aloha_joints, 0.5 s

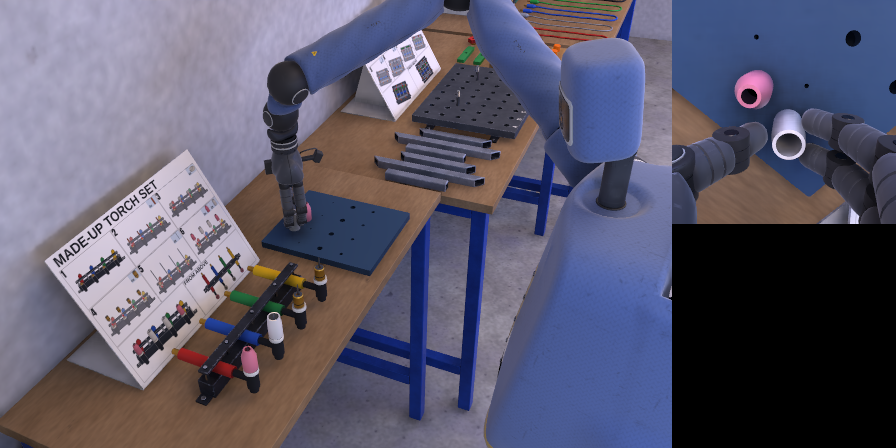R joints 126 27 -126 103 -67 27 26, 772 -154 40, -1 -1 -100, -70 71 0, 26, tips 0 -25 177, 15 23 178, -15 23 178. Torso joints 505. Base. Camera -79 963 998, 45 -68 -58, -86 -52 -5
[2.203, 0.479, -2.196, 1.798, -1.161, 0.469, 0.461, 0.17, 0.000, -0.025, 0.177, 0.015, 0.023, 0.178, -0.015, 0.023, 0.178, 0.505, 0.000, 0.000, 0.000]

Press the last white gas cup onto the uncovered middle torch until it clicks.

[2.191, 0.482, -2.196, 1.804, -1.154, 0.454, 0.466, 0.03, 0.000, -0.017, 0.175, 0.015, 0.016, 0.177, -0.015, 0.014, 0.177, 0.505, 0.000, 0.000, 0.000]
